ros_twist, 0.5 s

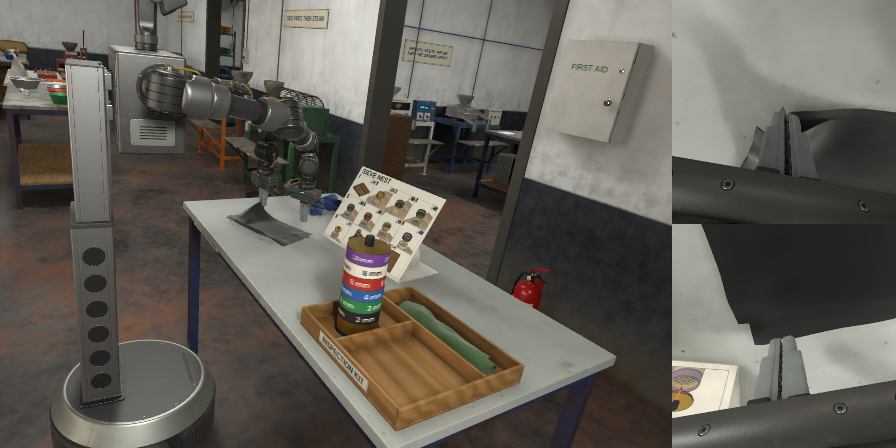R 593 -33 56, 0 0 -100, -46 89 0, 1. L 499 168 56, 0 0 -100, 37 -93 0, 3. Base. Camera -119 -1567 654, 46 82 -34, 89 -45 12

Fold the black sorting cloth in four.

right_twist: {linear: {x: 0.017, y: -0.007, z: -0.053}, angular: {x: 0.00, y: 0.00, z: -0.02}}
right_gripper: {position: 0.048}
left_twist: {linear: {x: 0.000, y: 0.000, z: 0.000}, angular: {x: 0.00, y: 0.00, z: 0.00}}
left_gripper: {position: 0.000}
cmd_vel: {linear: {x: 0.000, y: 0.000}, angular: {z: 0.000}}
